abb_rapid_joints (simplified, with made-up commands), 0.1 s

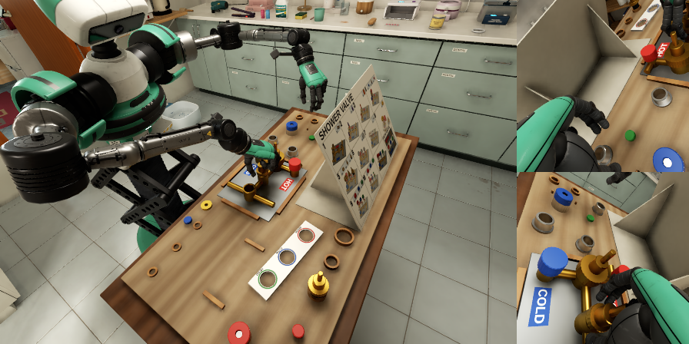R joints 112 40 -112 109 76 -40 31, 516 -28 75, 0 -1 -100, 70 71 0, 44, tips 15 18 124, 24 76 126, 6 76 125, -10 40 65, -21 39 59. L joints 95 62 -80 87 101 -61 -24, 596 272 144, 0 0 -100, -70 71 0, 47, tips 15 -15 124, 23 -77 125, 6 -78 125, -10 -40 66, -21 -39 59. Torso joints 205. Base. Camera 738 -545 604, -30 66 -69, 94 34 -8
T_ROB_R: MoveAbsJ [112.4,40.1,-112.2,108.5,75.8,-40.3,31.1], v10, fine, tool0;
T_ROB_R: g_MoveTo 43.7;
T_ROB_R: Set_thumb [14.9,17.5,124.2];
T_ROB_R: Set_index [23.6,76.4,125.5];
T_ROB_R: Set_middle [6.3,76.1,125.0];
T_ROB_R: Set_ring [-10.1,40.2,65.4];
T_ROB_R: Set_little [-21.4,38.8,59.0];
T_ROB_L: MoveAbsJ [94.7,61.8,-79.8,86.5,101.4,-61.0,-24.3], v10, fine, tool0;
T_ROB_L: g_MoveTo 47.2;
T_ROB_L: Set_thumb [15.2,-15.4,124.5];
T_ROB_L: Set_index [23.1,-77.2,125.1];
T_ROB_L: Set_middle [6.3,-78.0,125.4];
T_ROB_L: Set_ring [-9.7,-40.3,65.9];
T_ROB_L: Set_little [-21.4,-39.2,59.3];
Set_torso [204.6];
Set_base [0.0,0.0,0.0];

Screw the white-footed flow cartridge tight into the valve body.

T_ROB_R: MoveAbsJ [108.3,40.9,-107.9,102.0,97.4,-39.6,-5.9], v300, fine, tool0;
T_ROB_R: g_MoveTo 43.8;
T_ROB_R: Set_thumb [14.9,17.7,124.0];
T_ROB_R: Set_index [23.6,76.6,125.5];
T_ROB_R: Set_middle [6.3,76.5,125.0];
T_ROB_R: Set_ring [-10.1,40.2,66.4];
T_ROB_R: Set_little [-21.1,38.9,59.4];
T_ROB_L: Set_thumb [15.7,-15.5,124.5];
T_ROB_L: Set_index [23.1,-77.3,125.1];
T_ROB_L: Set_middle [6.3,-78.1,125.4];
T_ROB_L: Set_ring [-9.8,-40.2,65.6];
T_ROB_L: Set_little [-21.0,-39.1,58.9];
Set_base [0.1,-0.1,0.0];
